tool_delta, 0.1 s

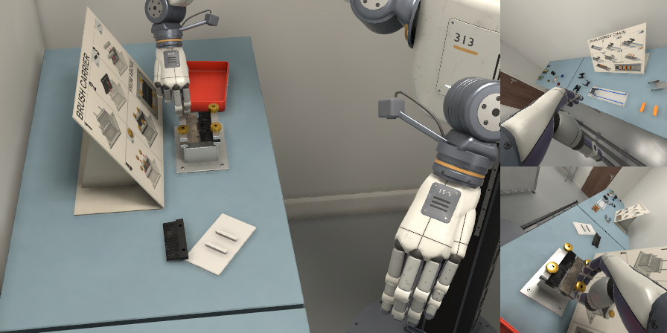R -168 1037 1377, -1 100 0, 15 0 -99, 17, tips 15 31 124, 24 63 125, 6 63 125, -10 43 56, -22 42 51. L 192 712 597, 0 100 0, 52 0 85, 96, tips 15 12 123, 21 -106 124, 4 -106 125, -13 -107 122, -28 -104 102. Camera 1998, -1 66 75, 100 1 0

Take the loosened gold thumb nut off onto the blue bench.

R500501499500501443485t500514496i499494498m500493497r500500500l500500500 L499500500500500500500
